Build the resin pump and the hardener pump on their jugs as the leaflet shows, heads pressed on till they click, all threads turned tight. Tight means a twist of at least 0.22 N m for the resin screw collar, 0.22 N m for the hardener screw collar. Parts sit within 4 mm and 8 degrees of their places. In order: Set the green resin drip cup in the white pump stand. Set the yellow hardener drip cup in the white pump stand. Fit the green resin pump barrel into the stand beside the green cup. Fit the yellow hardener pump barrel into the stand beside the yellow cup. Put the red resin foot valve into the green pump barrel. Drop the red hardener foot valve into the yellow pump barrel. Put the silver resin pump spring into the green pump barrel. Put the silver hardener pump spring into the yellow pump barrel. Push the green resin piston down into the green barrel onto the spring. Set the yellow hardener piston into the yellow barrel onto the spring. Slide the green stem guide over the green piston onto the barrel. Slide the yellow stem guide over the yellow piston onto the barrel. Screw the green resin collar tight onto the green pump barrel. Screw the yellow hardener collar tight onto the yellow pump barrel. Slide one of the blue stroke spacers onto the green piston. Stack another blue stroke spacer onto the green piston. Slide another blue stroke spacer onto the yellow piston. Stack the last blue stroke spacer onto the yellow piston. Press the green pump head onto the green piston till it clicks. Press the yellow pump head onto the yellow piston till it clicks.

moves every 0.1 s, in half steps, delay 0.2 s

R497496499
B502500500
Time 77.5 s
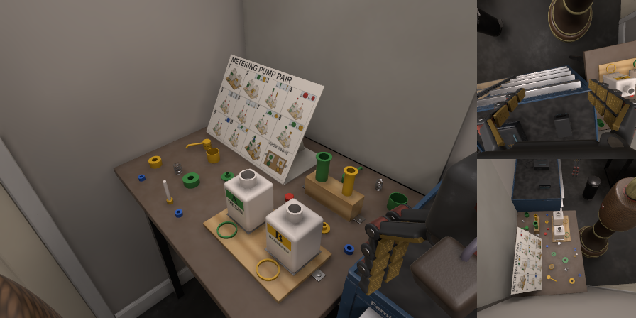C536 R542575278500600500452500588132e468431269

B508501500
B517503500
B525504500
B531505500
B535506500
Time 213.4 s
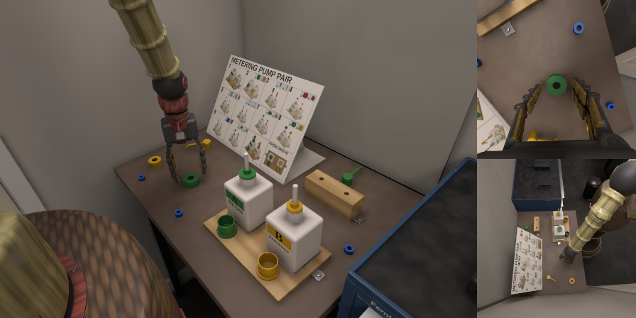C536 R456644431500600500403500475069e449485375

R501512497
hold
hold
R499496498
hold
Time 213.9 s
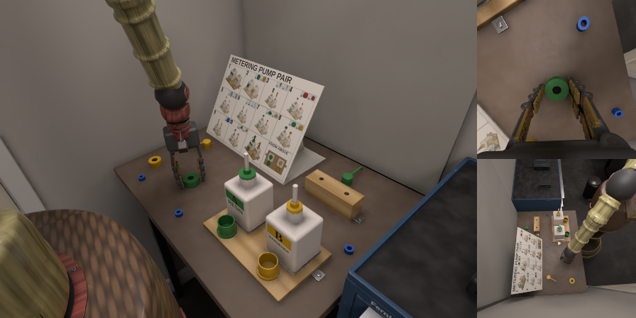C536 R456648431500600500403500475050e449488376

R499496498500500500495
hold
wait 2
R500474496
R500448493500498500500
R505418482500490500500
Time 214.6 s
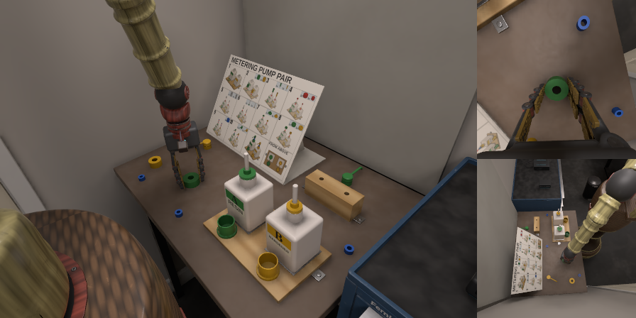C536 R456648431500600500403500475049e449487376

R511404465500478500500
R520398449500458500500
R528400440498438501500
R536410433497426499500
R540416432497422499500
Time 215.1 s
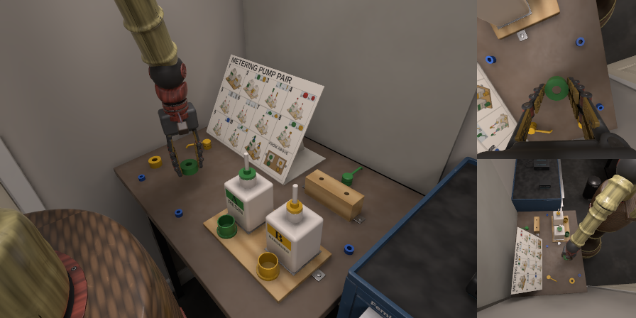C536 R459628424500600501410501456050e451467365

R545424432497420499500
R549428436497420499500
R554432440499420498500
R560432441499420498500
R565430442497420499500
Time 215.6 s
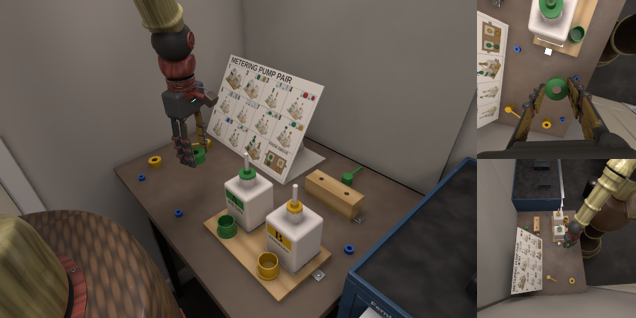C536 R470608408500600501458501409049e456450349

R574432444497422499500
R584436450500424500500
R589450454500432500500
R583488462499454498500
R568528474499478498500
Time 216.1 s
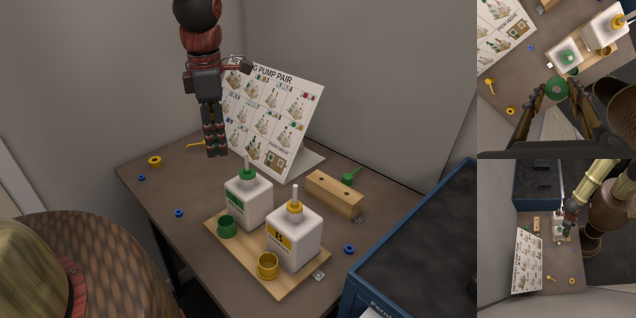C536 R488592395500600501523501403049e463439334

R541548486
R516544495
R500524496
hold
R498496494
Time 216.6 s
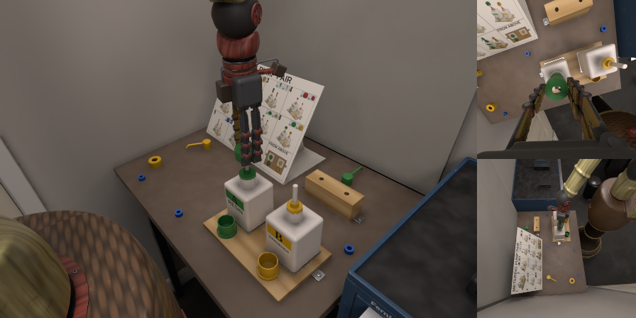C536 R500600391500600500537500407049e470444338

R500496496500500500500
hold
R500506500
R502520499
R501530497
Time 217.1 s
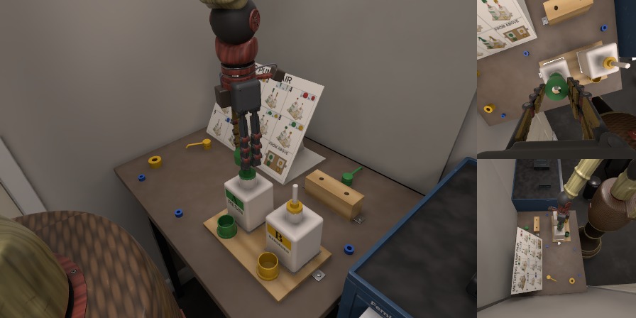C536 R500600391500600500537500407049e470444338

R501534497
R502528499
R501522497
R501514497
R498510497
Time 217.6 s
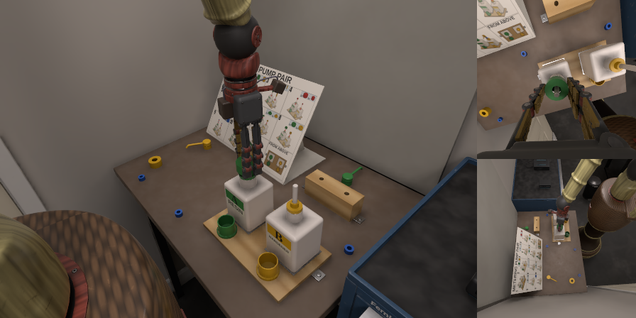C536 R500608391500600500537500407049e473450342

R498506497
hold
hold
hold
hold
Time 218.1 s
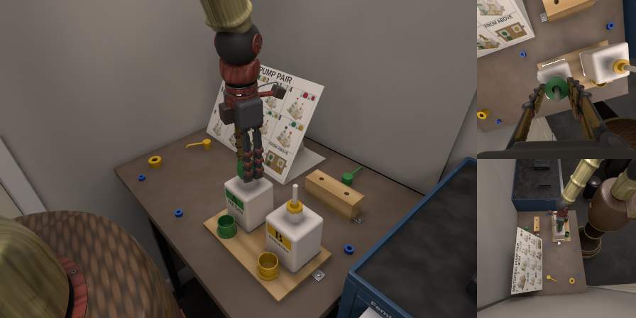C536 R500610391500600500538500407049e473451343

R497502495
R497498495
R497488495
R498478497
R498470497
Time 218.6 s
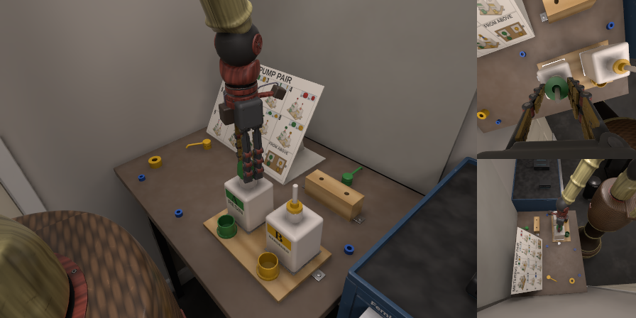C536 R500610391500600500537500407049e473450342

R497468495
R498470497
R499470498
R499472498
R498474497
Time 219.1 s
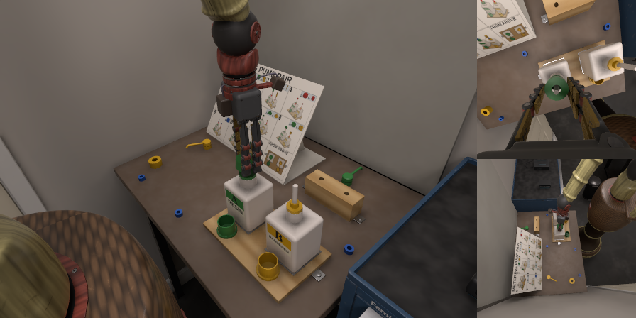C536 R500604391500600501537500407049e471446339

hold
R500492496
hold
hold
R500508496502500492500
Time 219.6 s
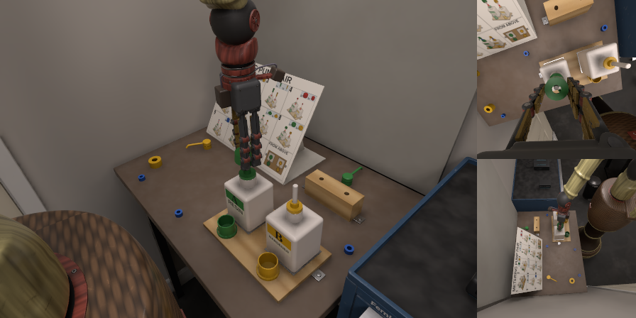C536 R500600391500600500537500407049e470444338

R498516497505500485500
R493524497505500482500
R496524500506500487500
R498526497504500491500
R501522497502500496500
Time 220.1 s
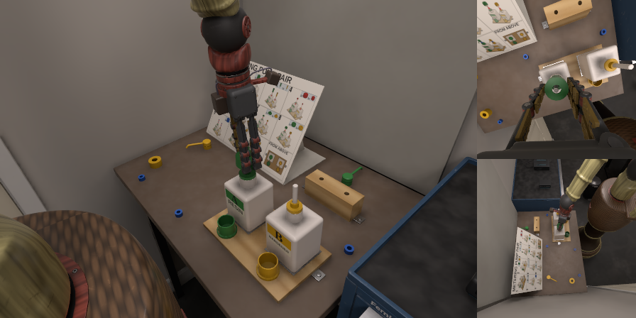C536 R499604391509600503537499407049e467446339

R501512497
hold
hold
hold
hold
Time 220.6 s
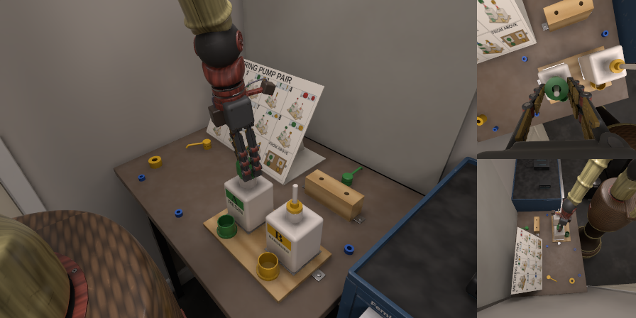C536 R500608391511599504537499407049e468448340

R498502497
R499506498
R501508497
R501508497
hold
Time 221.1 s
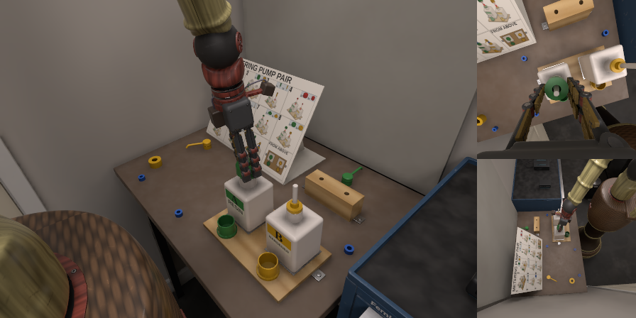C536 R499609391511599504538499407049e468449341

hold
hold
hold
hold
R498500497
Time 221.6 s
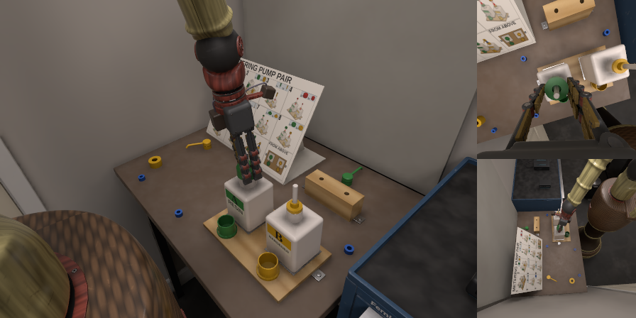C536 R500610391511599504537499407049e468450342

R498504497
R500506496
R501504497
hold
hold
hold
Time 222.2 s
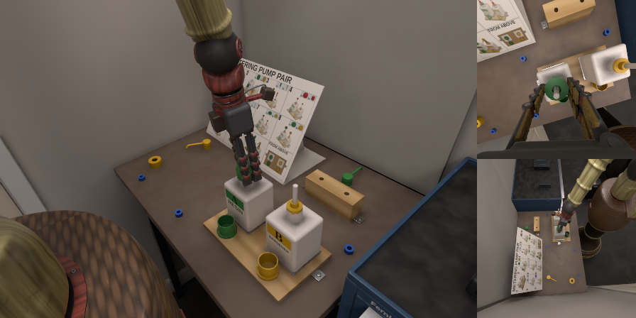C536 R499612391512599504537499407050e469451342

R499500498500500500510
hold
hold
hold
hold
R501498497
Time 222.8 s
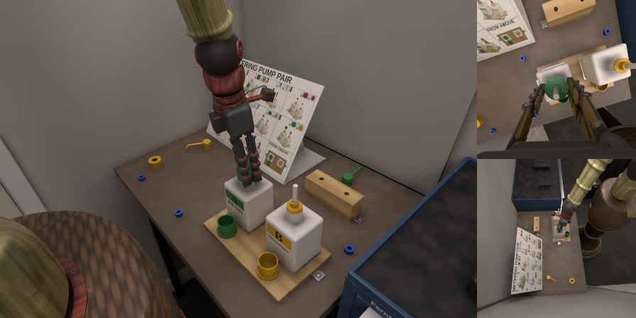C536 R499612391511599504537499407051e469451343

hold
hold
R500494496499500506500
R503494498495500518500
R504496500492500521486
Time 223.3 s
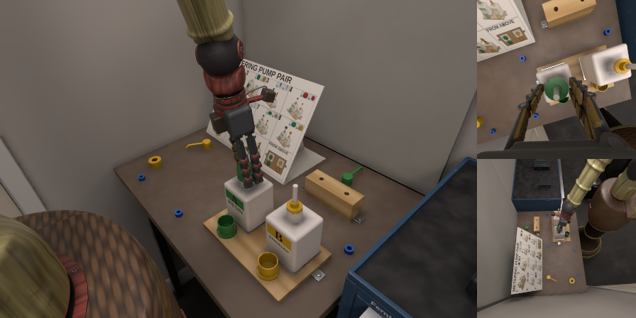C536 R500612390510599503537499407059e469451343

R503496501495500515500
hold
hold
hold
hold
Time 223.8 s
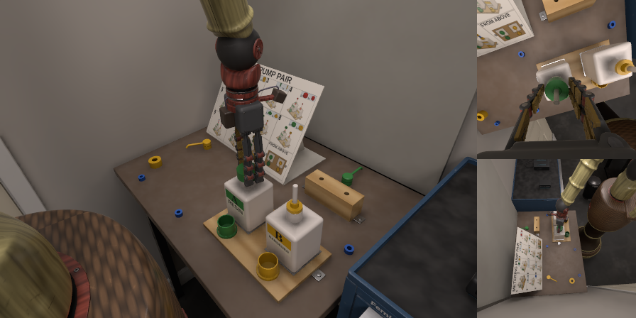C536 R500612391500600500537500407050e474451344

hold
R499496498500500500495
R499498498
R498502497
hold
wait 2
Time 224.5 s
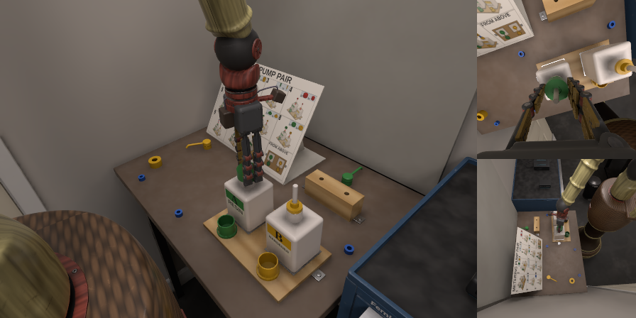C536 R500612391500600500538500407049e474452344

hold
R498504497500542500500
R498504497500586500500
R498504497500610500500
R498504497500612500500
R498504497500612500500
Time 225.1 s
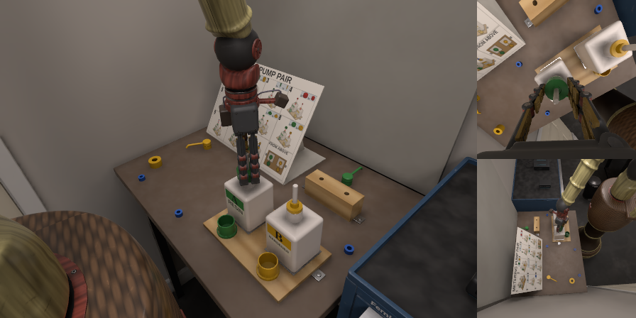C536 R500612391500600500493500400049e474452344

R498504497500612500500
R498504497500610500500
R499504498500610500500
R499504498500612500500
R499504498502612499500
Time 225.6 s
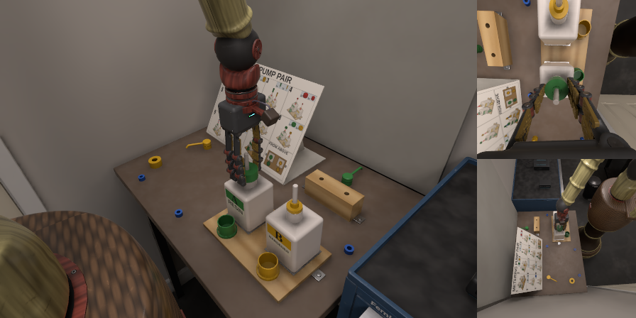C536 R500612391500600500415500448049e474452345

R499504498502612499500
R499504498502612499500
R499504498502612499500
R499504498502612499500
R499504498500612500500
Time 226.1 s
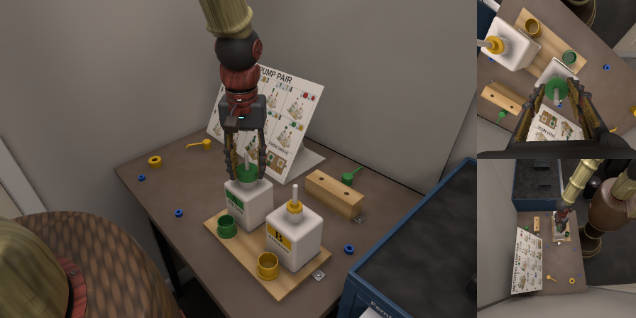C536 R500612391500600500408500540049e474452345

R499504498500612500500
R499504498500612500500
R499504498502612499500
R499504498501612497500
R499504498499612498500
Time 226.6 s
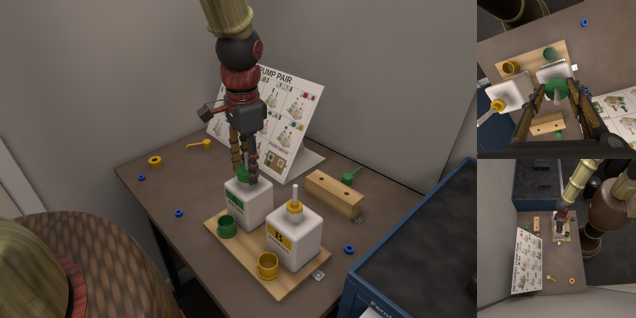C536 R500612391500600500480500598049e474452344

R499504498500612500500
R499504498500610500500
R499504498500610500500
R499504498500612500500
R499504498500612500500
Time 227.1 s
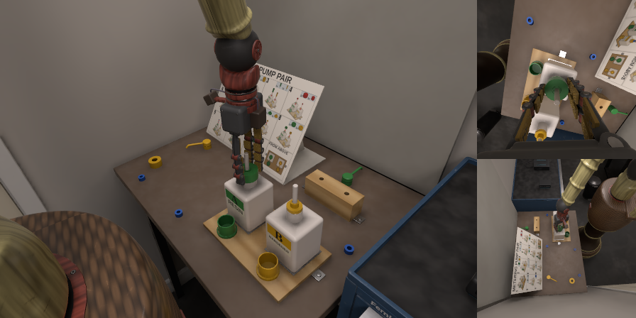C536 R500612391500600500568500573049e474452345

R499504498502612499500
R499504498502612499500
R499504498500606500500
R499502498500570500500
hold
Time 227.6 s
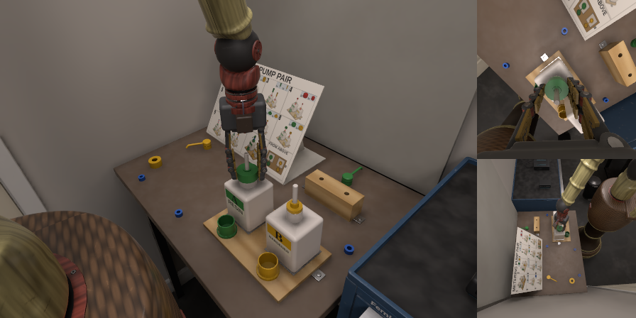C536 R500612391500600500599500488049e474452345

hold
hold
R499502498502502499510
hold
hold
R499502498500500500500
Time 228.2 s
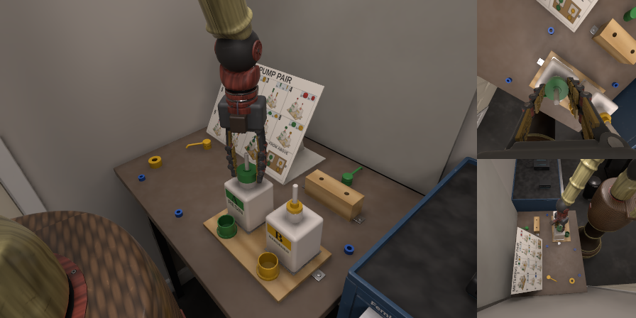C536 R500612391500600500597500475049e474452345

hold
hold
hold
hold
R498496494500476500500
